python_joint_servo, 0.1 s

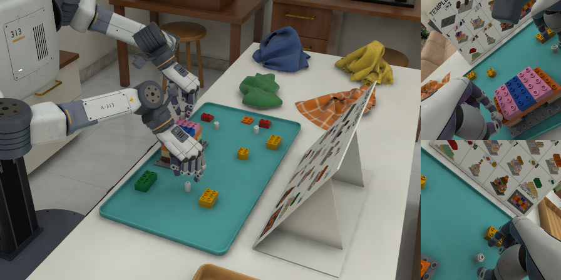R joints 83 28 -92 93 48 -73 75, 631 -77 53, -1 0 -100, 100 -5 -1, 24, tips 15 19 125, 15 72 126, 6 43 74, -10 40 66, -21 39 60. L joints 56 36 -54 120 36 -100 61, 526 124 105, 0 0 -100, -100 -1 0, 4, tips 15 -32 124, 16 -58 126, 7 -45 63, -10 -43 56, -22 -41 51. Torso joints 600. Camera 1073 -1005 800, -32 78 -53, 92 39 2
right.servo_j([1.446, 0.490, -1.612, 1.626, 0.834, -1.274, 1.315])
right.gripper.move(0.024)
right.move_thumb(0.015, 0.019, 0.125)
right.move_index(0.015, 0.072, 0.126)
right.move_middle(0.006, 0.043, 0.074)
right.move_ring(-0.010, 0.040, 0.066)
right.move_little(-0.021, 0.039, 0.060)
left.servo_j([0.970, 0.620, -0.935, 2.102, 0.630, -1.750, 1.062])
left.gripper.move(0.004)
left.move_thumb(0.015, -0.032, 0.124)
left.move_index(0.016, -0.058, 0.126)
left.move_middle(0.007, -0.045, 0.063)
left.move_ring(-0.010, -0.043, 0.056)
left.move_little(-0.022, -0.041, 0.051)
torso.move(0.600)

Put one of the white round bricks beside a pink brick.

right.gripper.move(0.020)
right.move_thumb(0.015, 0.021, 0.125)
right.move_index(0.015, 0.071, 0.126)
right.move_little(-0.022, 0.039, 0.059)
left.servo_j([0.957, 0.617, -0.945, 2.099, 0.614, -1.739, 1.066])
left.gripper.move(0.000)
left.move_thumb(0.016, -0.044, 0.120)
left.move_index(0.018, -0.047, 0.122)
left.move_little(-0.021, -0.041, 0.051)
